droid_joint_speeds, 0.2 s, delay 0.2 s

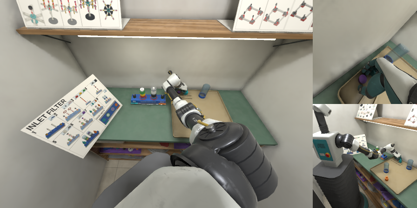R joints 32 31 48 -12 -75 98, 462 -632 21, 16 -5 -99, -31 -95 0, 38, tips 15 20 124, 23 72 126, 6 74 125, -10 40 66, -21 39 59. Torso joints 392. Base. Head -38 50. Camera 58 -52 669, 49 -39 -77, -62 -79 1

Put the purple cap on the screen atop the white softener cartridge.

[0.00, 0.00, 0.00, 0.00, 0.00, 0.00, 0.70, -0.001, 0.020, 0.000, 0.002, -0.028, -0.001, 0.001, -0.026, -0.001, 0.000, 0.000, 0.000, 0.000, 0.000, 0.000, 0.000, 0.000, 0.000, 0.00, 0.00, 0.00]
